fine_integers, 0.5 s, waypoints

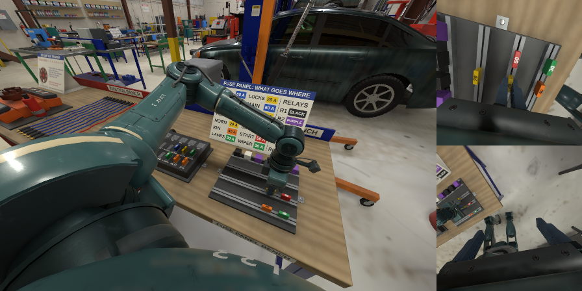R 393 -200 440, 0 0 -100, 0 -100 0, 110. L 424 126 49, 0 0 -100, -95 -32 0, 8. Base. Head 43 40. Camera 92 58 486, 56 52 -64, 68 -73 0
39306,-20031,43980,-31410,19,1,11000,42376,12565,4912,-25473,18376,33,781,0,0,0,7510,6976

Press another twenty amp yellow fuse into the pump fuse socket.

39297,-20034,44012,-31410,20,-1,11000,41663,14578,10045,-26893,16218,10,0,-20,-10,1,7485,6966
